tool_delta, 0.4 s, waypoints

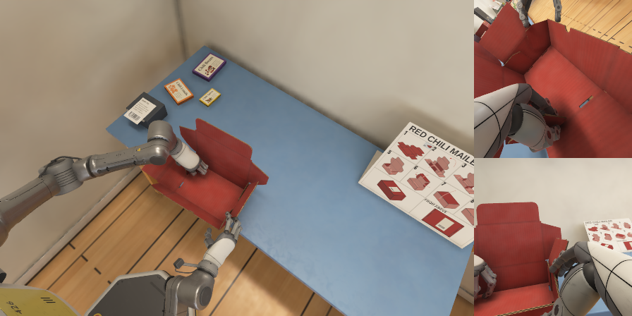R -28 942 227, -10 62 78, 80 -42 43, 73, tips 11 6 134, 25 93 136, 5 97 135, -11 97 131. L -156 1003 464, -8 96 26, -85 -20 49, 14, tips 19 -52 130, 26 -68 136, 5 -96 134, -11 -102 131. Base. Camera 1828, 3 89 45, 100 -3 0

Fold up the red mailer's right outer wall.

R505526514505496497501t499500500i498503500m504497500r500500500 L504499512497501502487t504484491i499510498m502494501r500500500 B500500500
